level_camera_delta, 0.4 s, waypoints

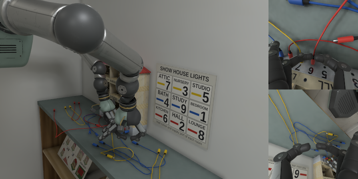R -5 411 834, 4 97 26, -98 -1 18, 12, tips 0 -16 129, 23 101 130, 0 14 131, -23 101 131. L -103 522 1225, 27 96 -10, -54 23 81, 1, tips 0 11 128, 23 -90 139, 0 -8 130, -23 -89 139. Base. Camera 542, 1 25 97, 100 -4 0

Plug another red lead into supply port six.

R500500500500500500501t500500500i500501499m500500500r500501499 L508502502504501494499t500496499i500507504m500505497r500509505 B500500500
